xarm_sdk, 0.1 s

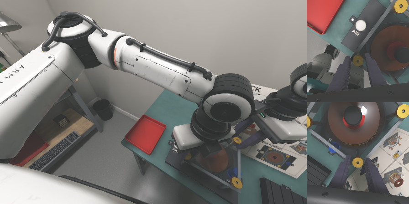R 389 -238 999, 0 0 -100, 97 26 0, 35. L 291 -59 997, 0 0 -100, 47 -88 0, 35. Base. Head 15 45. Camera 149 21 1365, 69 18 -71, 25 -97 0
right.set_servo_cartesian([389.2, -237.7, 999.4, 180.0, -0.2, 105.1])
right.set_gripper_position(235)
left.set_servo_cartesian([291.2, -59.2, 997.4, -179.8, 0.0, 28.1])
left.set_gripper_position(232)
base.move(0.0, 0.0, 0.0)
head.move(14.6, 44.9)

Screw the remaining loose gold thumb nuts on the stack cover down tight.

right.set_servo_cartesian([389.2, -237.7, 999.4, 180.0, -0.2, 129.1])
right.set_gripper_position(2)
left.set_servo_cartesian([291.4, -60.2, 998.4, -179.8, 0.0, 54.6])
left.set_gripper_position(0)
